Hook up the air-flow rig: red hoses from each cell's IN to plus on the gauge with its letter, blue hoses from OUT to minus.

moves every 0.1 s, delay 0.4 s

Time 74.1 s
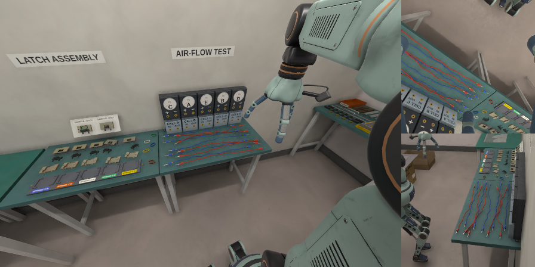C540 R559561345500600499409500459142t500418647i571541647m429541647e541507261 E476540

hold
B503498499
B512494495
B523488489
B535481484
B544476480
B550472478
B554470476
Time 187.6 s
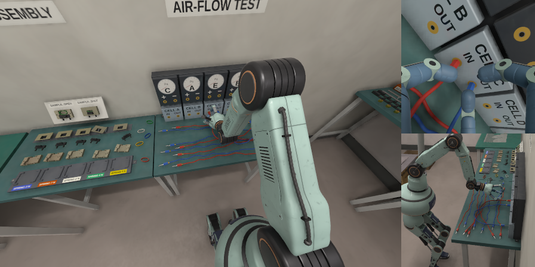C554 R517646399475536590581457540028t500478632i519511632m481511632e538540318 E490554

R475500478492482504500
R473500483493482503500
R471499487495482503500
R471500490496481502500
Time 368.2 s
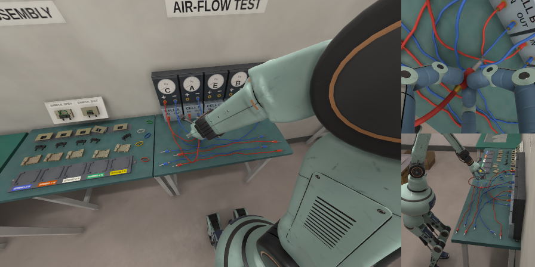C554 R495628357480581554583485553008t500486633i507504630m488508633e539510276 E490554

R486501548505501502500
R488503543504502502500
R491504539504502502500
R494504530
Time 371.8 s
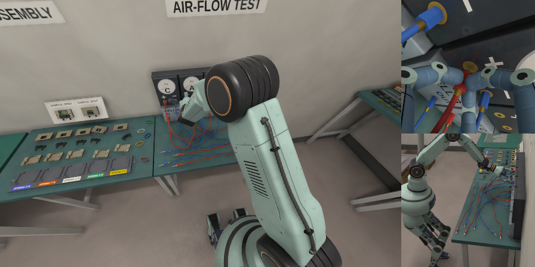C554 R481629410492542590580448532007t500485633i504502628m488508633e518536307 E490554

hold
R500500500
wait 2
R500500501
Rt500505497i499499500m507494495
R500500502t500501499i499500500m501499499
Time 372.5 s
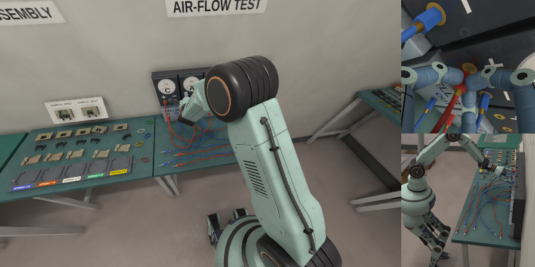C554 R481629411492542590580448532007t500485633i504503628m488508633e518537308 E490554

R501501502501500500500t500498500i502501500m499501500
R502502500504499500500t500496500i504502500m497502500
R502503495506497499500t500494500i509505501m494503500
R503504487506496499500t500494500i509505503m494502500
R504503486504497500500t500497500i508505504m498500500
R502501491502498500500t500501500i506503503
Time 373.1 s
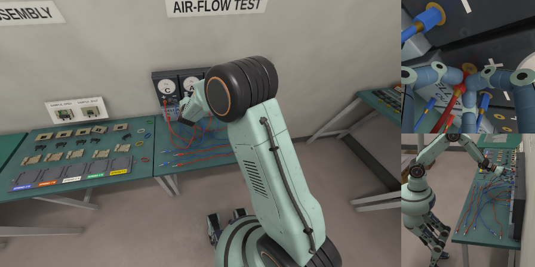C554 R481629411492541591579448531008t500484633i505503628m487509633e518537308 E490554

hold
Ri502501501
Rt500506500i496498501m505497500
hold
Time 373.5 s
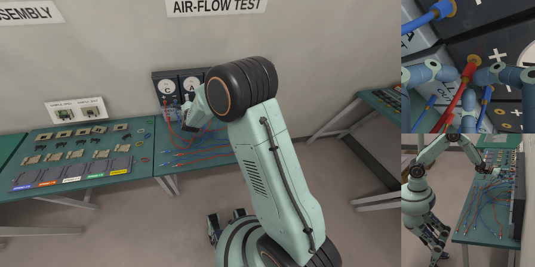C554 R482630406488535593578445531023t500478633i514508631m482511633e518537308 E490554

Rt500505500
Rt500504500i495497500m505497500
Rt500504500i495497500m505497500
Rt500504500i495497500
Rt500505499i495497499m505497499
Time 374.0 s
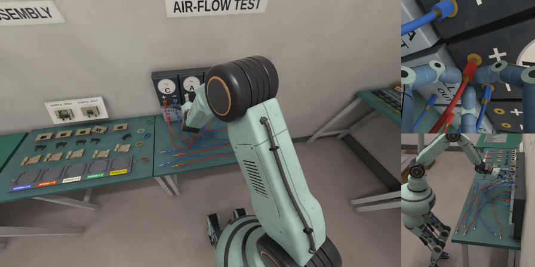C554 R482630406488534593577445531016t500484633i514508633m486509633e518537308 E490554

Rt500500499i495497499m501499499
Rt500508495i490494492m511493492
Rt500517487i479488479m521487479
R500501501t500521483i475486472m526485473
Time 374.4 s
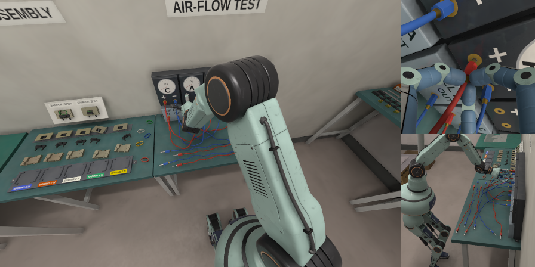C554 R482630406488535593577445531006t500488633i509505633m490506634e518537308 E490554

Rt500518486i479488478m523486477
Rt500518485m524486476
Rt500520483i481489481m526484472
Rt500522480i479488477m528483467
